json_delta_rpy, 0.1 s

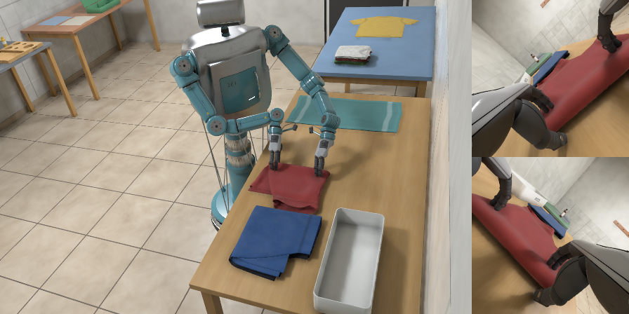R 442 -25 823, 16 -16 -97, 69 -69 22, 53, tips 15 12 125, 21 81 125, 4 81 125. L 599 99 823, 14 -17 -97, -61 76 -22, 54, tips 15 -12 124, 21 -81 125, 4 -81 125. Base. Camera 1732 -792 1971, -74 33 -58, 49 86 -13

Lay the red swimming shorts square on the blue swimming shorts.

{"right": {"position": {"x": 0.9, "y": -0.5, "z": -0.1}, "rotation": {"roll": -0.1, "pitch": -0.4, "yaw": 0.0}, "grip": 0.45}, "left": {"position": {"x": 0.8, "y": -0.7, "z": 0.0}, "rotation": {"roll": -0.3, "pitch": -0.3, "yaw": 0.0}, "grip": 0.45}}
